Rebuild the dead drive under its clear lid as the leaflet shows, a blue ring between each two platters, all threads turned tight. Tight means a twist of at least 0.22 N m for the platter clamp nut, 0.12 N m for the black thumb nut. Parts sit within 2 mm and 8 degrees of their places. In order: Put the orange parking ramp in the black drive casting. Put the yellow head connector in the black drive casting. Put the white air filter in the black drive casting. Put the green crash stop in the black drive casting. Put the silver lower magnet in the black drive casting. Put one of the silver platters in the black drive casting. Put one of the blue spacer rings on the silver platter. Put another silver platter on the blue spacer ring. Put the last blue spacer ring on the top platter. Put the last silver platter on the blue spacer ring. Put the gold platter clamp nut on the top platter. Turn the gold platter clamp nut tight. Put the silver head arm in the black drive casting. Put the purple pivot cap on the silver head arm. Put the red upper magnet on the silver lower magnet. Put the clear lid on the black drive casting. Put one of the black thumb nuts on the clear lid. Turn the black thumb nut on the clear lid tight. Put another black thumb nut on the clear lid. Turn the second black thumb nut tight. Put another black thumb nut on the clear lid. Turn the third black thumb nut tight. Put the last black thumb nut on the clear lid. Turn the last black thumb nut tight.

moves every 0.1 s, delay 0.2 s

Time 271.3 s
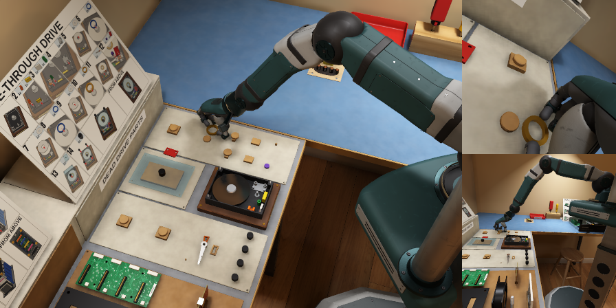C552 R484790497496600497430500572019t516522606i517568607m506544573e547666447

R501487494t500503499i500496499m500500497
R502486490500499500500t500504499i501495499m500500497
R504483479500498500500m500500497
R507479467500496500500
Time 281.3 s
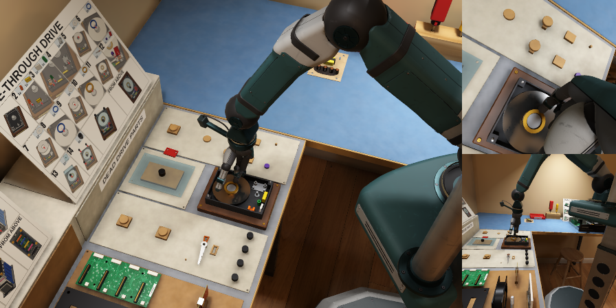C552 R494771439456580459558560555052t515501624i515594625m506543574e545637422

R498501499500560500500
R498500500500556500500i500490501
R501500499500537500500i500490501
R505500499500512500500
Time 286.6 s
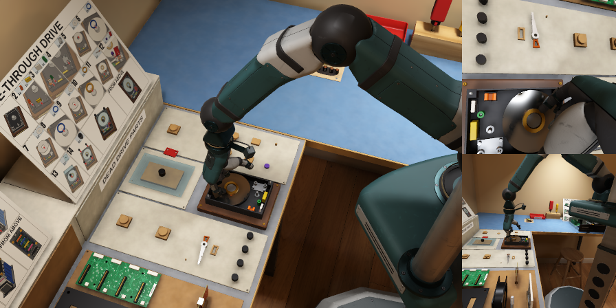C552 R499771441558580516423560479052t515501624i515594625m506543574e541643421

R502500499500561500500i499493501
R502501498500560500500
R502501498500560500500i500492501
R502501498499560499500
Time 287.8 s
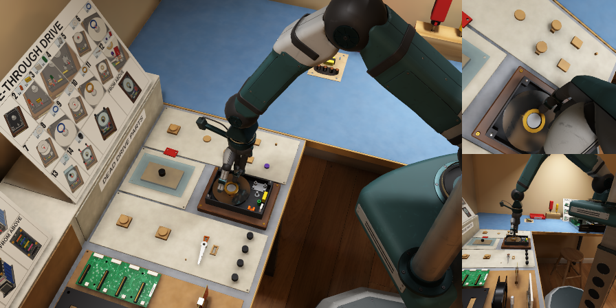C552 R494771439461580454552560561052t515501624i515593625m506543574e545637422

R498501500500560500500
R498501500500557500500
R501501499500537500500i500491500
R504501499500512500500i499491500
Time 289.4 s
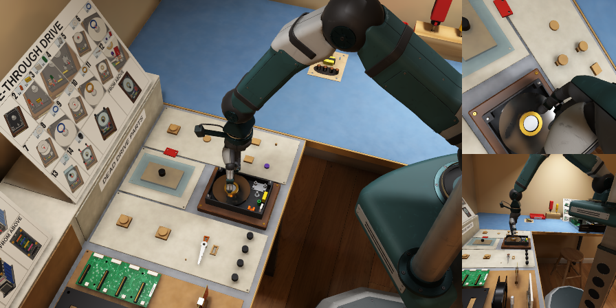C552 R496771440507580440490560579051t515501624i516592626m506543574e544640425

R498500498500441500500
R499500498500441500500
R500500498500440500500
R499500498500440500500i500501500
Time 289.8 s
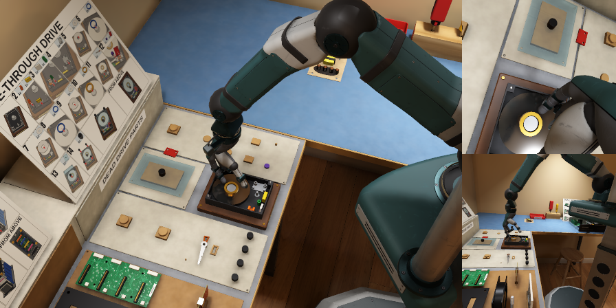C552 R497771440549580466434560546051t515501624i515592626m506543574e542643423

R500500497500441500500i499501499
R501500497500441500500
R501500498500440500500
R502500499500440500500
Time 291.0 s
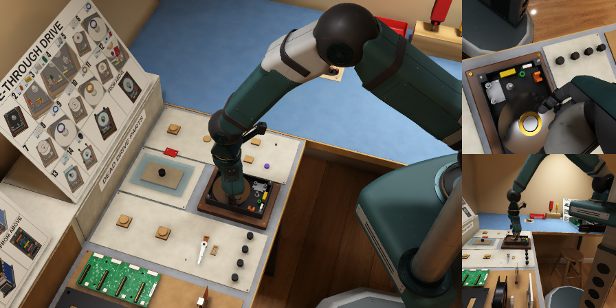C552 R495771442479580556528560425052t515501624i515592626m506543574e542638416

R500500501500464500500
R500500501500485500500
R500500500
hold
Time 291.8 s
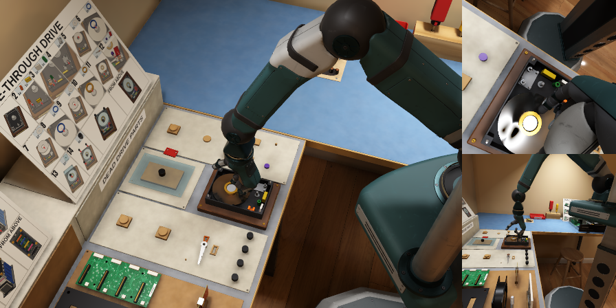C552 R495771441449580532567560457051t515501624i515592625m506543574e543637417

R498500503500545500500i500499501
R500500502500558500500
R500500502500560501500i501497501
R501501501501560501500i500496501
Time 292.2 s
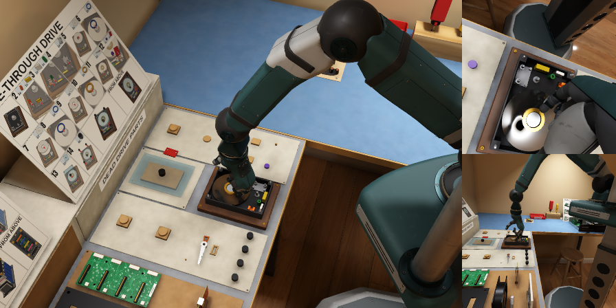C552 R494771443467580550545560433053t515501624i515595625m506543574e542639417

R501501501500560501500i500495501
R501501501500560500500
R501501502500560500500i499495500
R501501501501561501500i498495500
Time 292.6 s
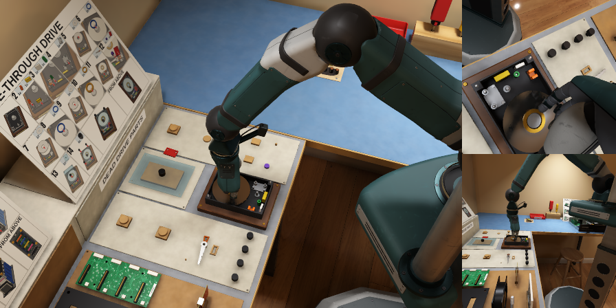C552 R497771444515580558480560423053t515501624i516595625m506543574e540641418

R501501501501561501500i498494500
R501501500500561501500
R502501500500560500500i498494501
R502501500500561500500
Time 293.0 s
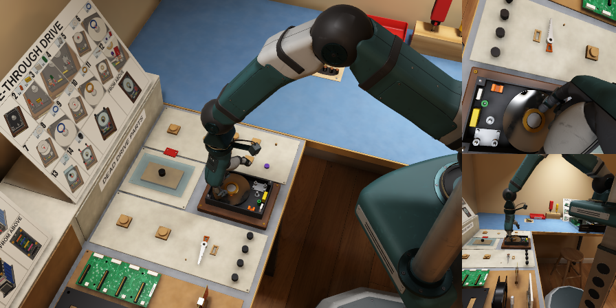C552 R498771442554580528429560463052t515501624i516594625m506543574e540643420

R502500499500561500500i499494501
R502501498500561500500i499493501
R502501498500561500500
R502501498500560499500
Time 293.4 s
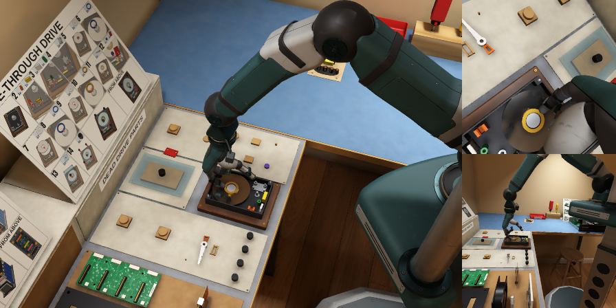C552 R498771440556580478425560529052t515501624i515593625m506543574e542642423

R502501497499560499500i500494500
R501501497499560499500
R501501497500561499500
R501501498500561499500
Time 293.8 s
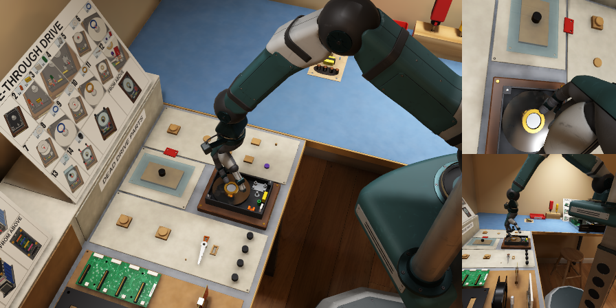C552 R497771438520580444472560575052t515501624i514593625m506543574e544639424

R500501498500560499500
R499502498500560499500i501497501
R499502498500560499500
R499502499500560500500
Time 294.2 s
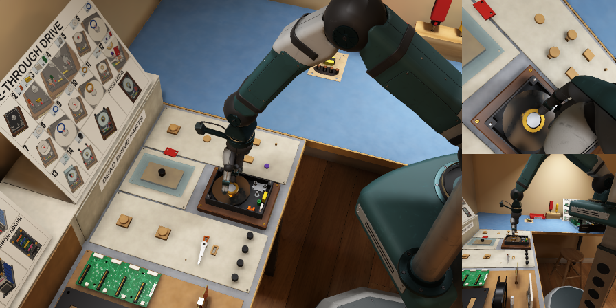C552 R494770438471580447537560570051t515501624i514590625m506543574e545637422

R498503499500560500500i500497500
R498503500500561500500
R498502500500556500500i499498500
R502502499500537500500i499499500
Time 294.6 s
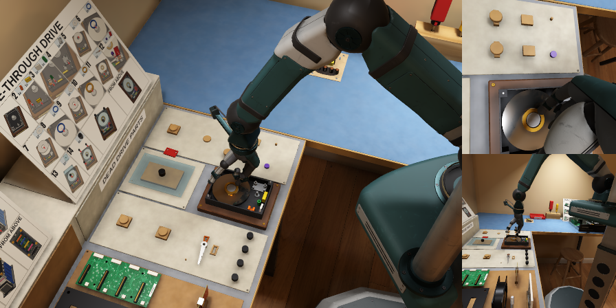C552 R493770440441580486578560519051t515501624i516590626m506543574e544636419

R506502499500512500500i499500500
R506501500500481500500
R502500502500456501500i500503500
R500500502500443501500i500503500
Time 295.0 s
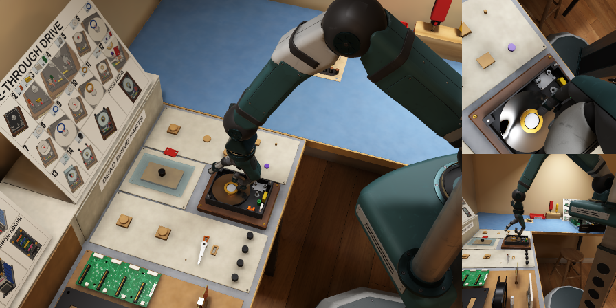C552 R495771441441580509579560488050t515501624i515589626m506543574e544636419

R499500502500440500500
R499500502500440500500
R499500502500441500500
R498500501500441500500
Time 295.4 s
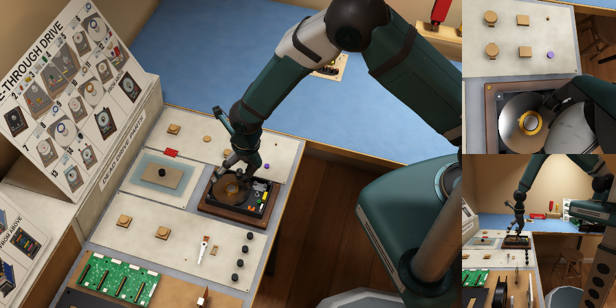C552 R495771440452580464564560548052t515501624i515592626m506543574e545637422

R498500501500440500500
R498500500500440500500
R498500500500440500500
R498500499500440500500
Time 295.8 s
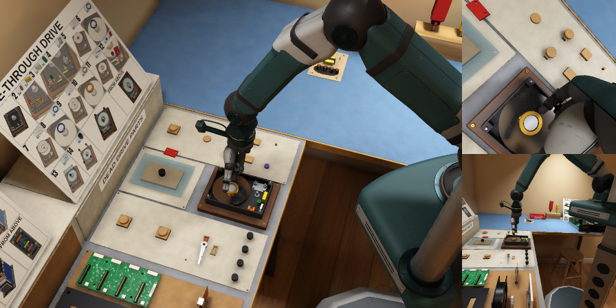C552 R496771440495580440508560579052t515501624i515592626m506543574e545639425

R497500499500440501500
R498500499500441500500
R499500498500440500500
R499500498500440500500
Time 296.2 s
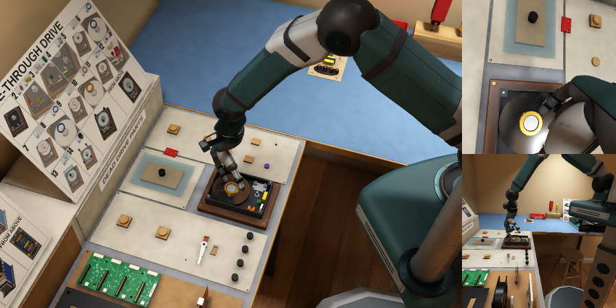C552 R497771440541580456445560558051t515501624i515592626m506543574e542643424

R499500497500440500500
R501500497500441500500
R501500498500441500500
R501500498500441500500
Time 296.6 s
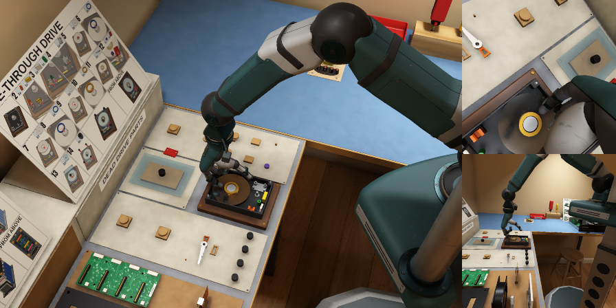C552 R497771441560580502420560497052t515501624i515592626m506543574e540644421

R502500498500441500500
R502500498500440500500
R503500499500440500500
R502500500500440500500
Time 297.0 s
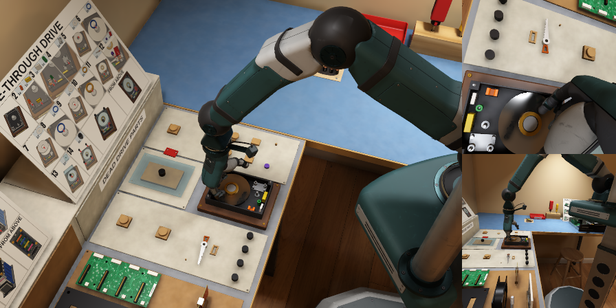C552 R497771442538580546449560439052t515501624i515592626m506543574e540642417

R503500500500440499500
R503500500500441499500
R503500501500441500500i501501500
R502500501500441500500
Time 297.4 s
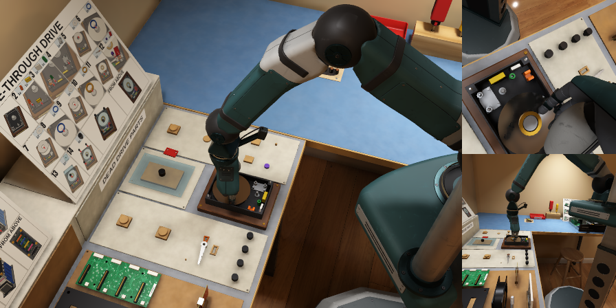C552 R496771442490580559512560421051t515501624i515592626m506543574e541639416

R502500501500444500500i501501499
R501500501500464500500
R500500501500485500500
hold
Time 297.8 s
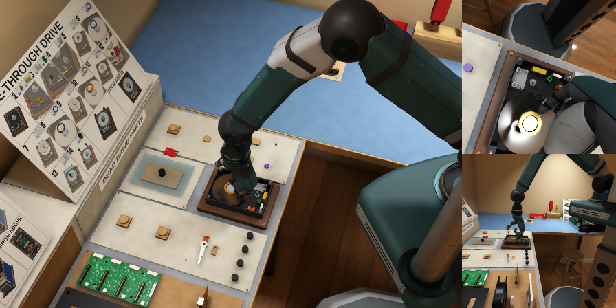C552 R495771441451580535565560454052t515501624i516592625m506543574e543636417

R500500500
R500500500i500500501
R497500502
R494500504500505500500i499500501
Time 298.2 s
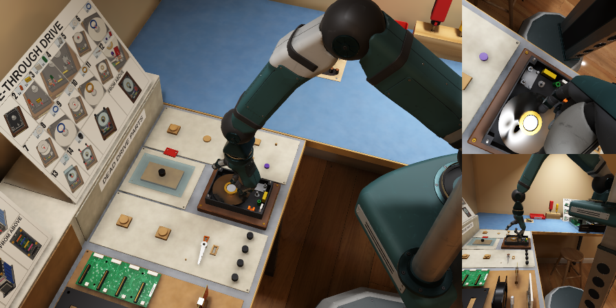C552 R495771441449580532567560457052t515501624i516593625m506543574e543636417

R495500505500524500500
R498500503500545500500i499499500
R499501502500557500500
R499501502501560501500i499497500
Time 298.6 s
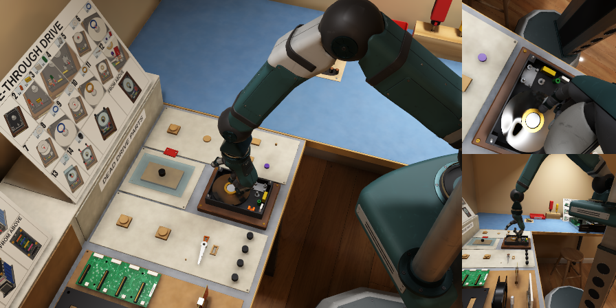C552 R494771443458580542557560444053t515501624i516594626m506543574e542638417

R501501502501561501500
R501501502501561501500i499496500
R500501501500560501500
R500501501500560501500i499495500
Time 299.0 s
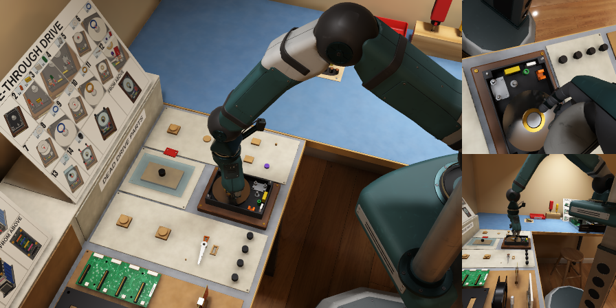C552 R497771444503580560497560420053t515501624i515594625m506543574e540641417

R501501501500561501500
R503501500500561500500
R502501500500560500500i500496501
R502501500500561500500
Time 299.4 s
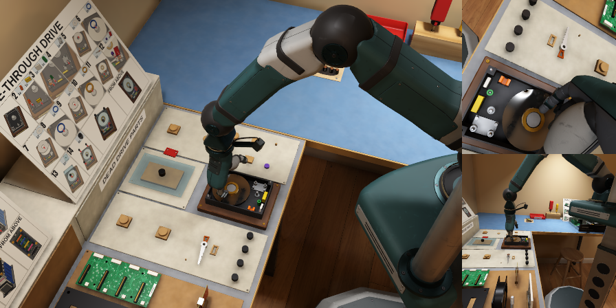C552 R498771443547580538438560450052t515501624i515593625m506543574e540642420

R502501499500561500500
R502501498500561500500
R502501498500560500500i499496501
R502501499500560500500
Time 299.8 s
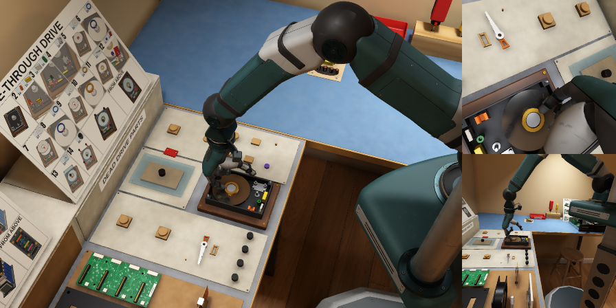C552 R499771440559580490421560513052t515501624i515592625m506543574e542642422

R501501499500560499500
R501502498499560499500
R501502497499561499500i500500499
R501502497499561499500
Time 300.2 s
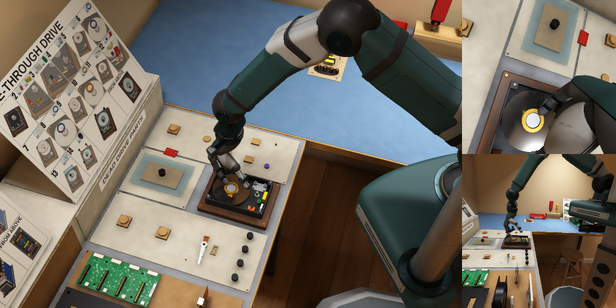C552 R497770438532580449457560568050t515501624i515589626m506543574e544640424

R500502498499561499500i500501500
R500502499499560499500
R500502499499560499500
R500503498499561499500
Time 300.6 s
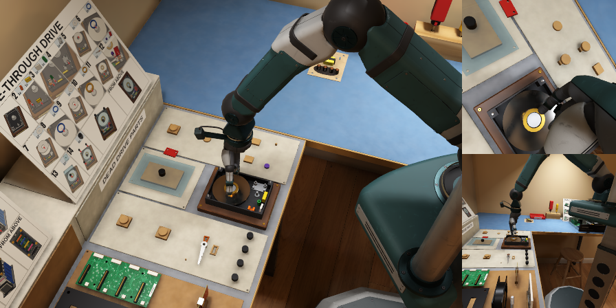C552 R495770438483580443522560577051t515501624i515591625m506543574e545637423

R499503499500561499500i499501500
R499503499500560499500
R499503499500560500500i498501499
R500503499500556500500
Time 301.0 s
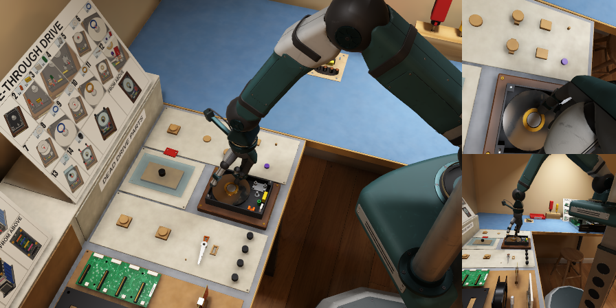C552 R493770440445580474572560534051t515501624i516591626m506543574e545636420

R503503498500537500500
R506503498500516500500i498502500
Ri499503500
R503500500i501501500
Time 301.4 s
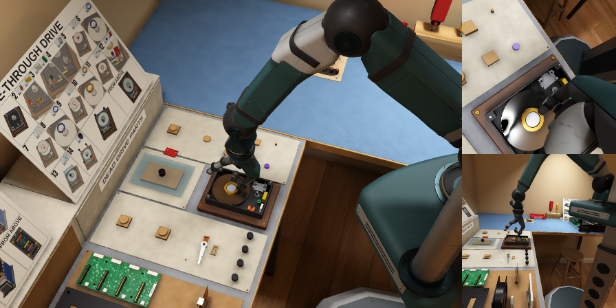C552 R494771441441580511579560485051t515501624i514591625m506543574e544636418

hold
hold
R500492500500499500500t500502499i501496497
R500486501500495501500t501508494i501487484
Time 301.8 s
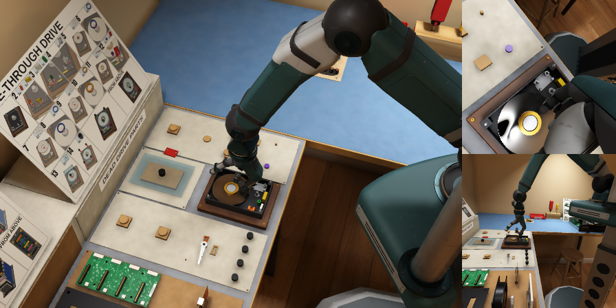C552 R495771441441580512578560484052t515501624i515592625m506543574e544636418

R501489502502486503500t500512486i501487483
R502497502503477505500t500511484i501490487
R501502503504472505500t500509488i500497496
R500503503505470505500t500504494i500498499
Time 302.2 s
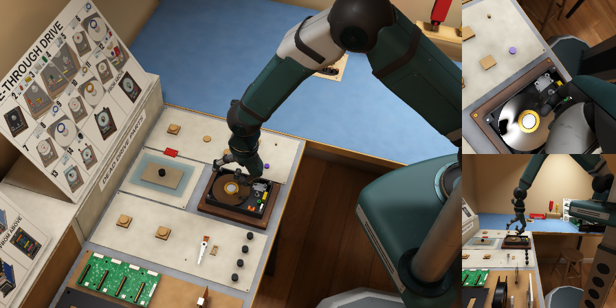C552 R495767441438578505578562495034t516512615i516578610m506543574e547633418

R501503503506470505500t500503498
R501502503506471505500
R501501502507471504500
R500501502508471504500
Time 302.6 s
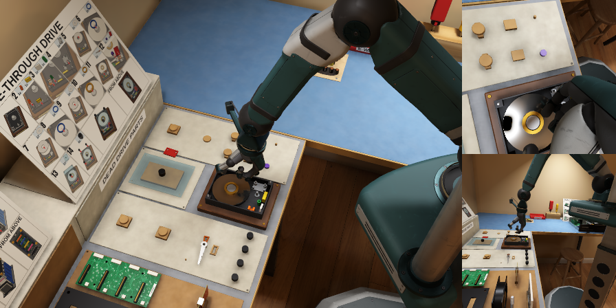C552 R495768441435574483568567531026t516518607i516575608m506543574e548632420

R500502502509470504500
R499502503509471503500
R499502502510471502500
R499501501511470502500
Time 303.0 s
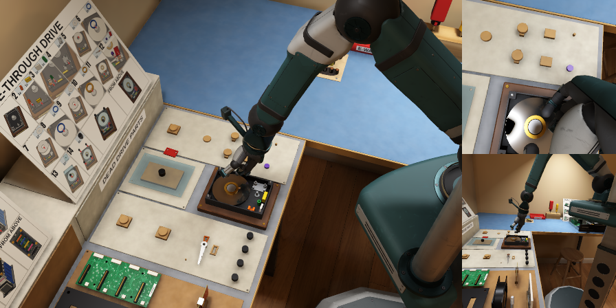C552 R495769441442574466544564563026t516519607i516575608m506543574e549633422

R499501501512470502500
R499501501512470502500
R499501501512471501500
R498501500513471501500
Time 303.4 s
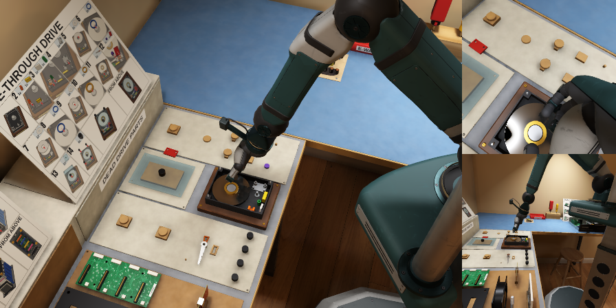C552 R495770442457578456511554584026t516519607i516575608m506543574e549633423

R498501500514470500500
R498501499515470500500
R499501499515471500500
R499501498516471499500
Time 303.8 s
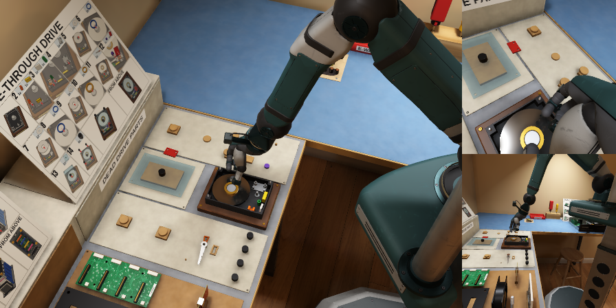C552 R495770442475587457473537589026t516519607i516575608m506543574e548634424

R499501498516471499500
R498501498517471499500
R499501497518471499500
R499501497518471498500
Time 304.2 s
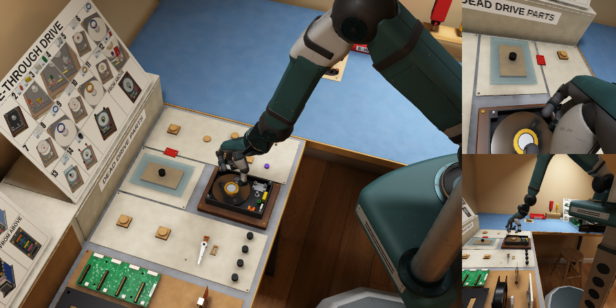C552 R495771442492595471438518577026t516519607i516575608m506543574e548634423

R500502496519471498500
R500502496519472498500
R500502496520472498500
R500502497520472498500
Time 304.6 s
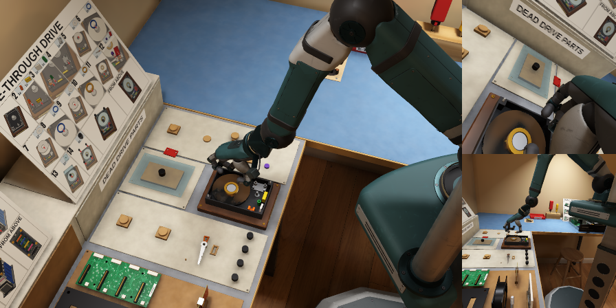C552 R496772442501600496412503548026t516519607i516575608m506543574e546635421

R501503497521473498500
R501503497521474498500
R501505497519477498500
R501509497516482498500
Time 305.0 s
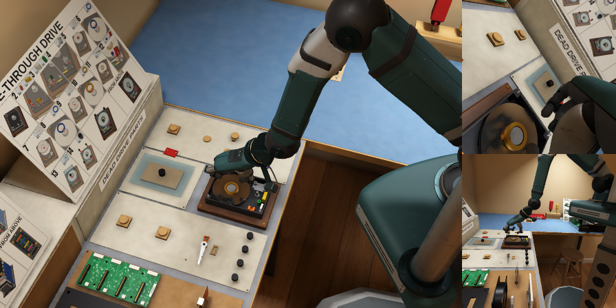C552 R496773442500597526401497511026t516519607i516575608m506543574e544637420

R501513498509489499500
R500514499
R500509500501499500500
hold
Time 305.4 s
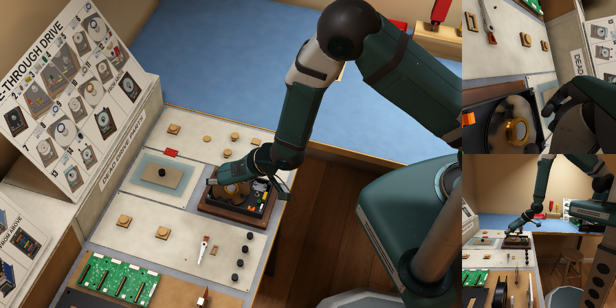C552 R496777442495590543401500488026t516519607i516575608m506543574e541641420

R500500500
R500500500
R500501500
R500506500
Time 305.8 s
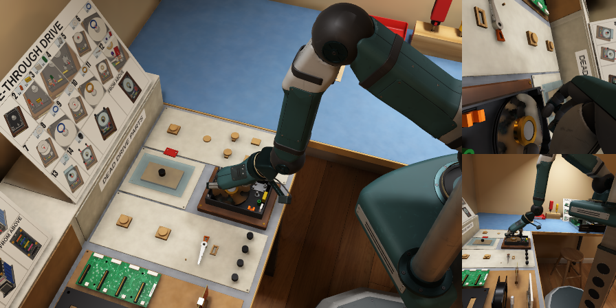C552 R496778442495590543401500488026t516519607i516575608m506543574e541642420

R500510500
R500508500
hold
hold
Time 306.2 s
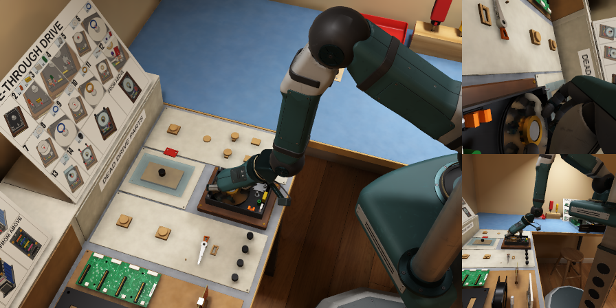C552 R496781442495590543401500488026t516519607i516575608m506543574e539645421

R501500500t501504500i501495500
hold
Ri501495500
Rt500502500i500495500
